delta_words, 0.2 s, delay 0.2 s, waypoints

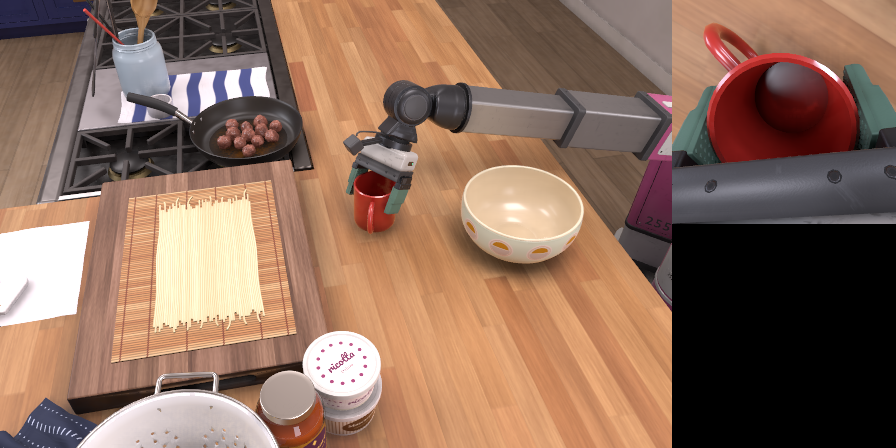R 55 731 876, -33 86 -39, -76 1 65, 80. Camera 792, -1 67 74, 100 2 0

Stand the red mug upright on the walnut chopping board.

R left 13 up 31 near 5 tipaway 0 close 16
